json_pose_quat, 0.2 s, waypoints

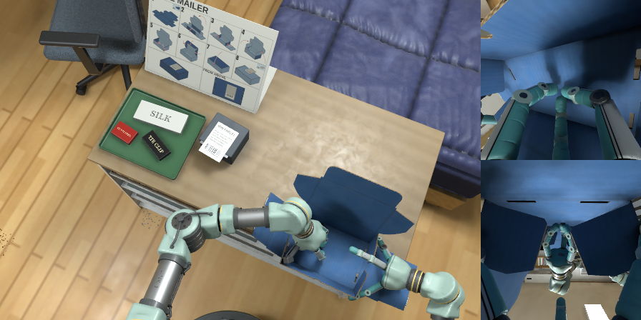R 529 -163 809, -1 91 -41, -87 19 45, 142, tips 0 -109 127, 96 55 129, -91 53 132. L 525 -66 759, -2 -47 -88, -28 85 -45, 9, tips 0 10 144, 12 -7 147, -12 -6 146. Base. Camera 260 64 2052, 30 15 -94, 43 -90 0
{"right": {"position": [0.529, -0.163, 0.809], "rotation": [0.272, -0.428, 0.721, 0.473], "gripper": 0.142, "thumb": [0.000, -0.109, 0.127], "index": [0.096, 0.055, 0.129], "middle": [-0.091, 0.053, 0.132]}, "left": {"position": [0.525, -0.066, 0.759], "rotation": [0.044, 0.133, -0.961, 0.240], "gripper": 0.009, "thumb": [0.000, 0.010, 0.144], "index": [0.012, -0.007, 0.147], "middle": [-0.012, -0.006, 0.146]}, "base": [0.000, 0.000, 0.000]}

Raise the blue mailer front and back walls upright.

{"right": {"position": [0.529, -0.162, 0.808], "rotation": [0.270, -0.426, 0.720, 0.477], "thumb": [0.000, -0.101, 0.133], "index": [0.083, 0.048, 0.139], "middle": [-0.079, 0.046, 0.141]}, "left": {"position": [0.525, -0.066, 0.753], "rotation": [0.045, 0.133, -0.961, 0.239], "gripper": 0.019, "thumb": [0.000, 0.025, 0.150], "index": [0.013, -0.007, 0.147], "middle": [-0.013, -0.007, 0.146]}}
